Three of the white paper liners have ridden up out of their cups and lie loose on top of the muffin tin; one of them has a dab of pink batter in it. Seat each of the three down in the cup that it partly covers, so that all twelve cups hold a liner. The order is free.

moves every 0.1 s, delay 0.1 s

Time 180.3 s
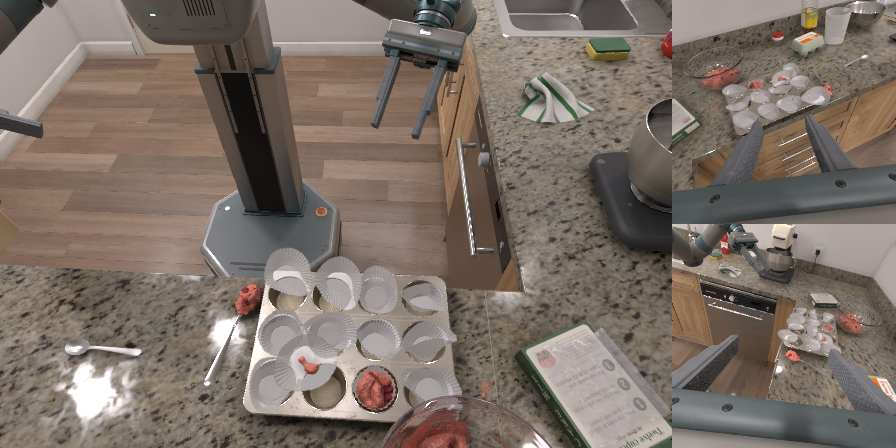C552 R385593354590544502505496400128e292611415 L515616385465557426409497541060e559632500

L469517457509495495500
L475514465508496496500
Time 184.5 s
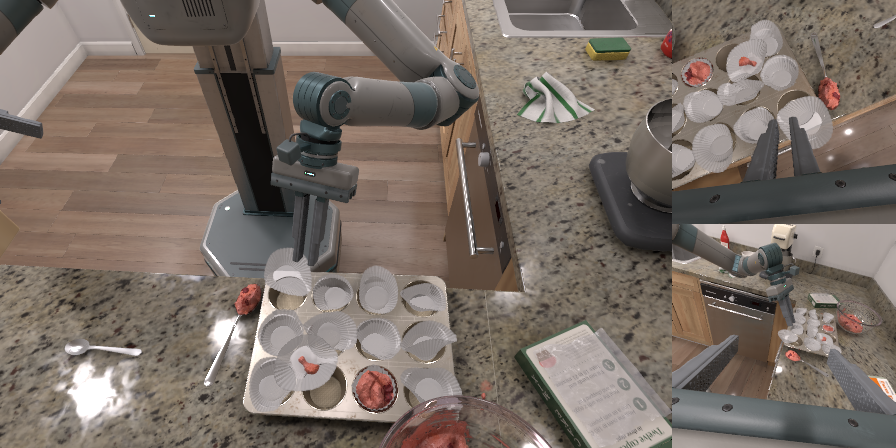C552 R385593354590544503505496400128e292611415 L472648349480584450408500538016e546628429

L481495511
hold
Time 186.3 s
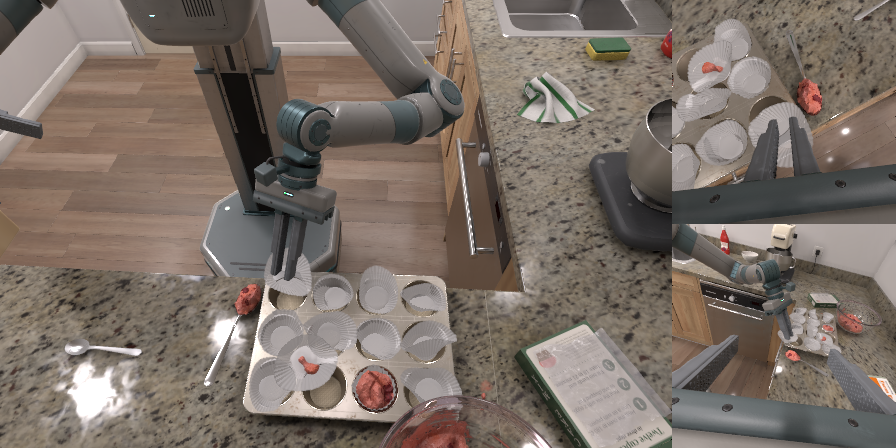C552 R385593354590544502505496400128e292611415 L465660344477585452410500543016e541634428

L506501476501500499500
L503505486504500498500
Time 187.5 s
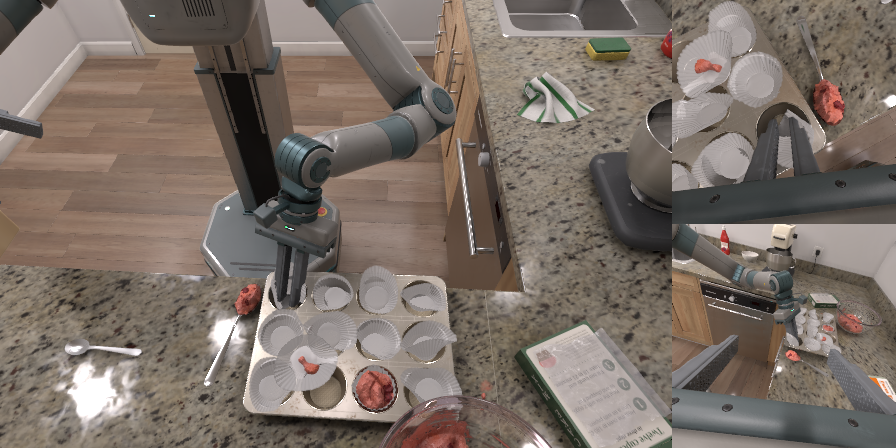C552 R385593354590544502505496400128e292611415 L467668337480589459410500543016e536634423

L504455504500502497500
L504467499499506492500
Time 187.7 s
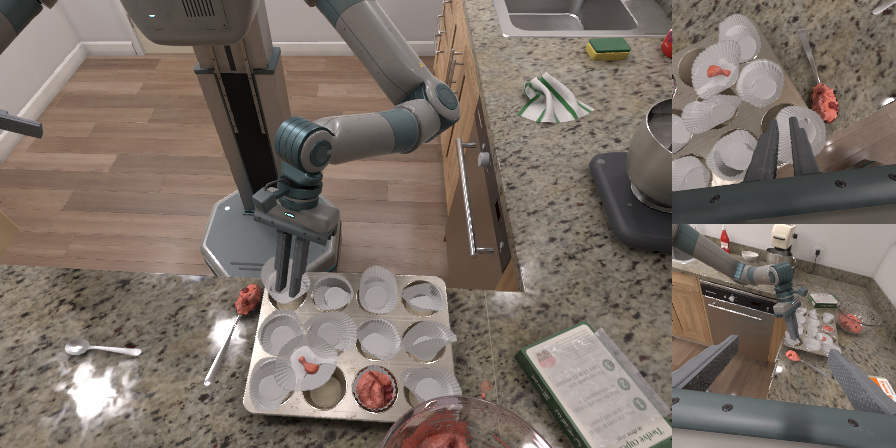C552 R385593354590544502505496400128e292611415 L468660339480589458410500543016e538631422

L504481495498510487500
L503491492498513484500
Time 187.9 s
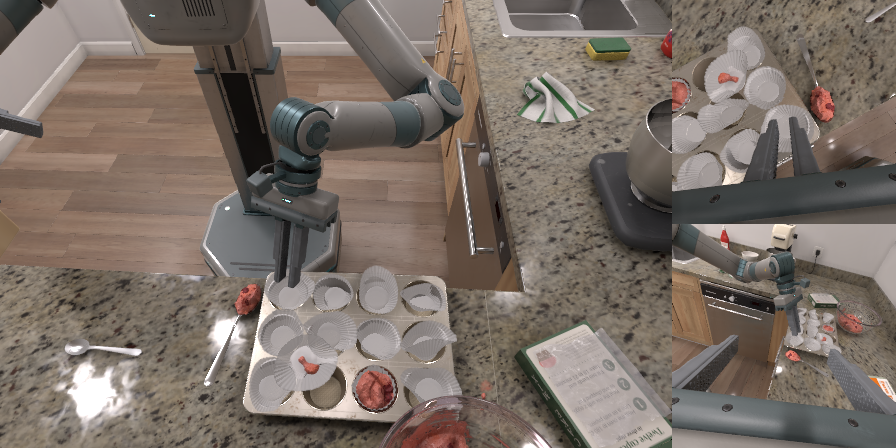C552 R385593354590544502505496400128e292611415 L468653339482589458411503545016e538627419

L502494490498514483503
L502495488497514483500
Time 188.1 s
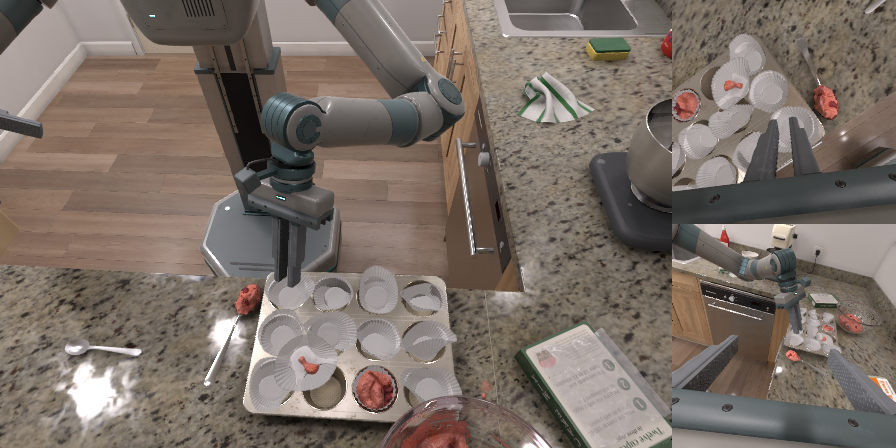C552 R385593354590544503505496400128e292611415 L469651337488590458415512552016e537625415

L502496487497514483500
L502496486497514484500
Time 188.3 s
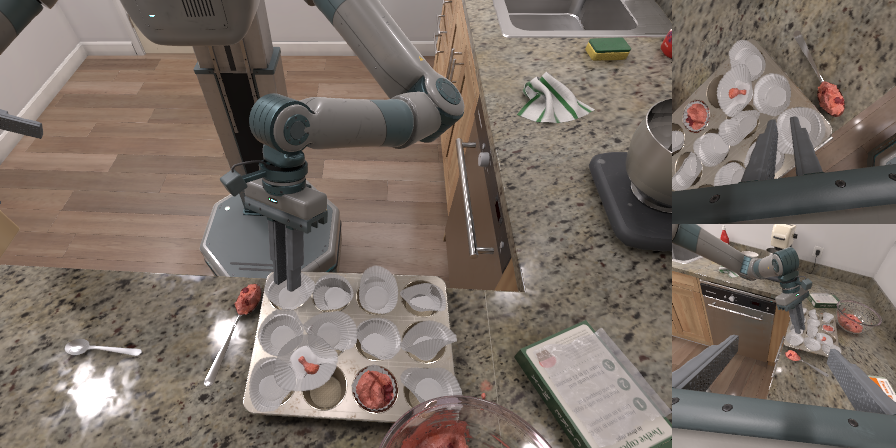C552 R385593354590544503505496400128e292611415 L469650335494591458422522558019e535622412

L502496486497515484500
L503496485497514483500
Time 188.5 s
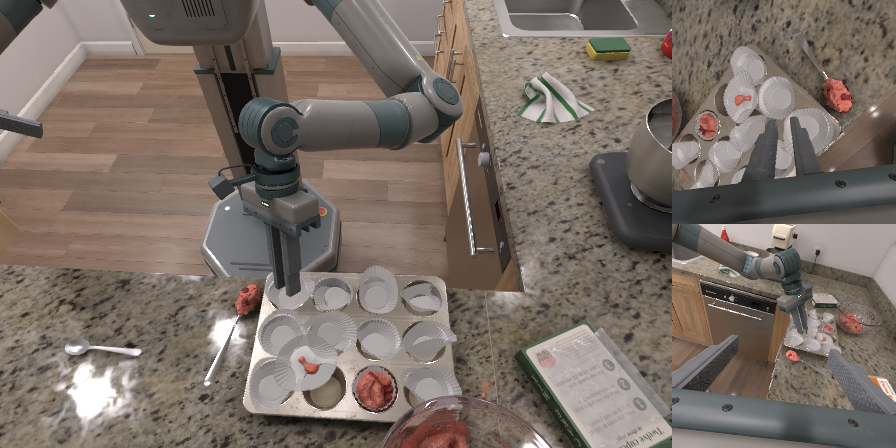C552 R385593354590544502505496400128e292611415 L470650332500590456432532566019e533619408

L503496485497514483503
L502495485497514483500
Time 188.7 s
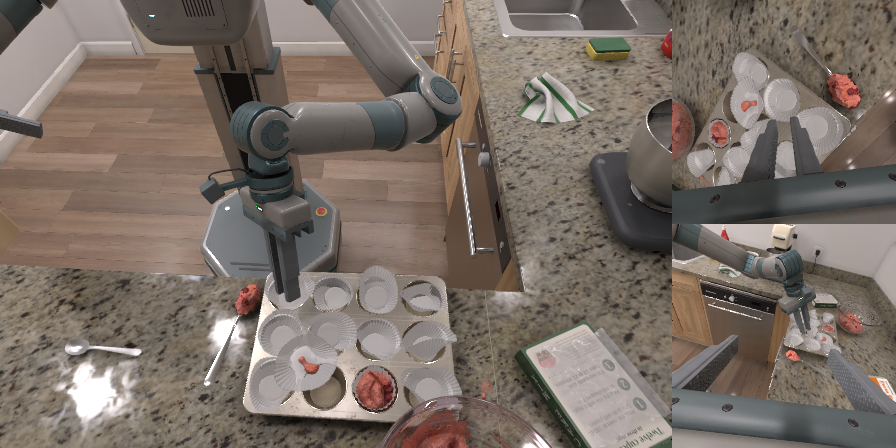C552 R385593354590544502505496400128e292611415 L470650330504589455440538570019e533618407

L502495485497514484500
L501495486497514484500
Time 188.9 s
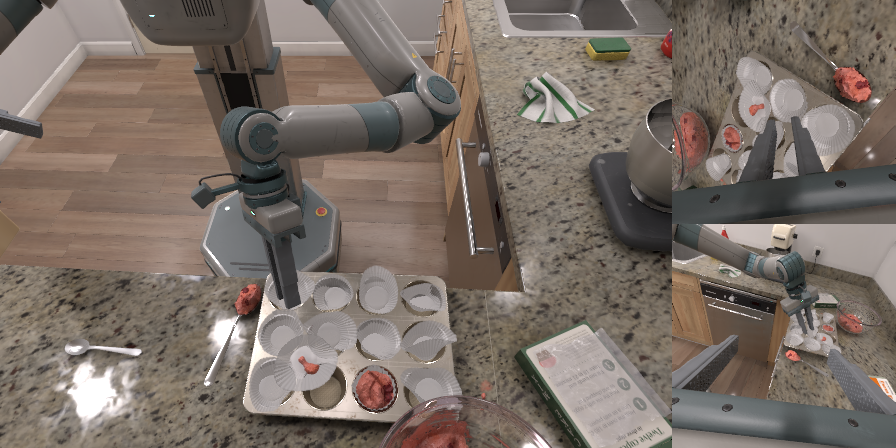C552 R385593354590544502505496400128e292611415 L471649327510588453450545574022e531616404

L501495486497513485500
L501496491498509489500
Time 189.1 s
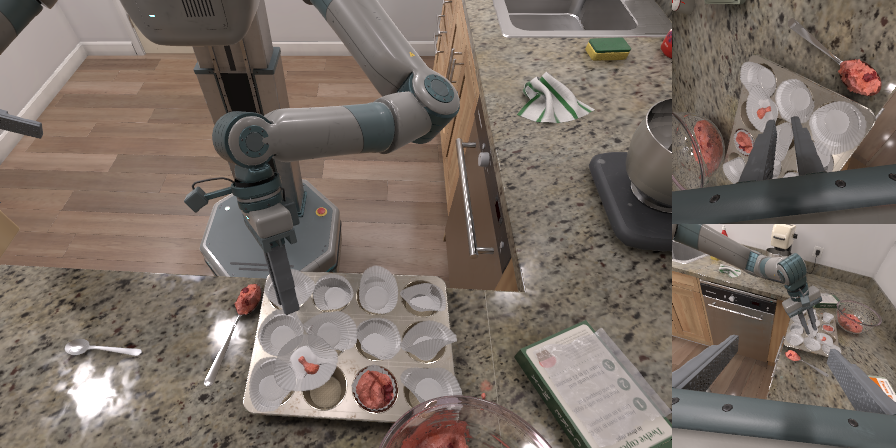C552 R385593354590544502505496400128e292611415 L471648324514586450462551577022e530614402

L501498496499505494500
hold
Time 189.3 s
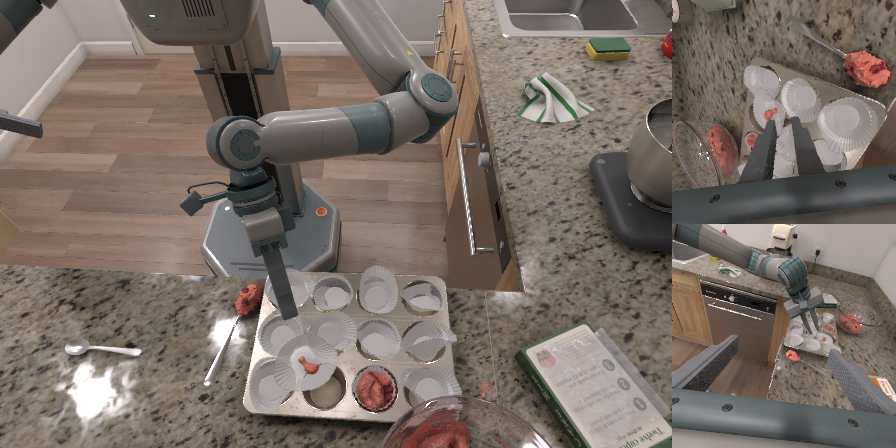C552 R385593354590544502505496400128e292611415 L471648321518583448471555578022e529612401

L500499501
hold
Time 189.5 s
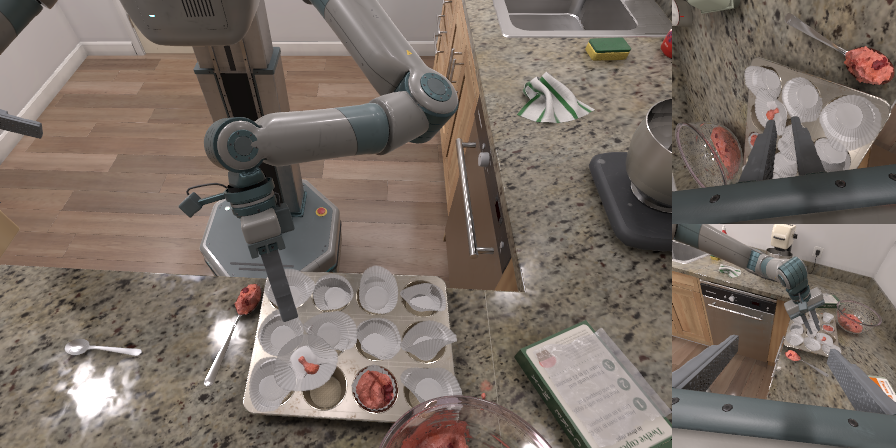C552 R385593354590544502505496400128e292611415 L471648321518583447474556579022e529612401

L500502499
L503517490e496511503
L505533482
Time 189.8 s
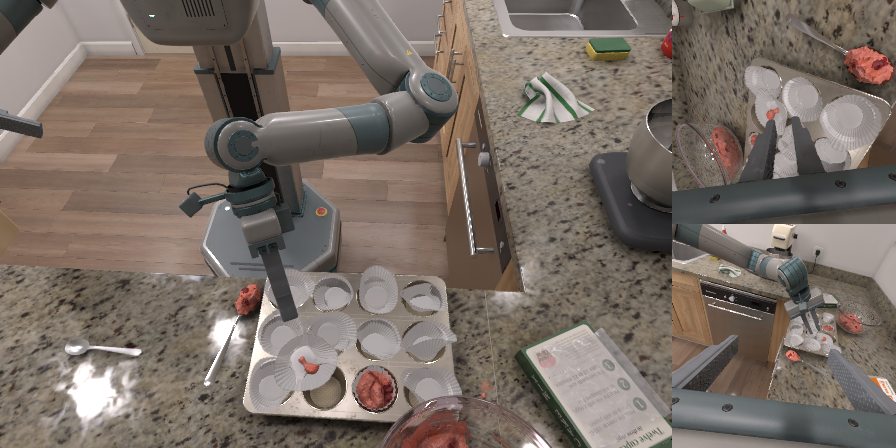C552 R385593354590544502505496400128e292611415 L471648321518583447474556579022e529612401

L506532483
L503520490
